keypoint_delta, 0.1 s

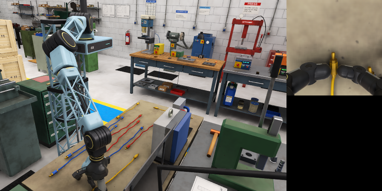R -181 734 612, -9 100 -1, -66 -5 75, 9, tips 0 -18 158, 30 100 173, 0 15 161, -30 101 173. Base. Camera 746, 2 40 92, 100 -5 0

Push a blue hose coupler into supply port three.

R499503502507499491496499504t500494500i500506497m500506500r500504497 B500500500
